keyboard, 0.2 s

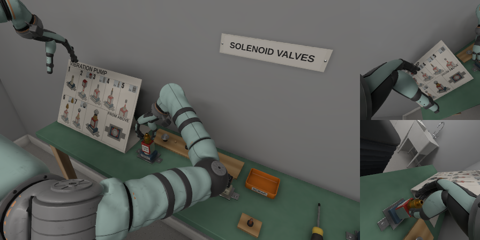R -116 514 614, 0 100 0, -97 0 23, 28, tips 13 19 104, 20 60 105, 6 60 105. L -353 248 633, 0 100 0, -34 0 -94, 81, tips 13 10 103, 18 -89 104, 3 -90 105. Base. Camera 617, 1 58 81, 100 -1 0

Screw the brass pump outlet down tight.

R> f1 w1 q21
